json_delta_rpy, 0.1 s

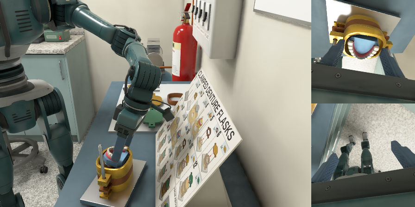R 378 -176 1225, 0 0 -100, 0 -100 0, 110. L 567 132 956, -15 -29 -95, 60 -79 14, 74. Base. Camera 1038 -150 1347, -69 58 -43, 65 76 0

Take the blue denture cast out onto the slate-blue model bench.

{"left": {"position": {"x": -0.6, "y": 0.0, "z": -1.4}}}
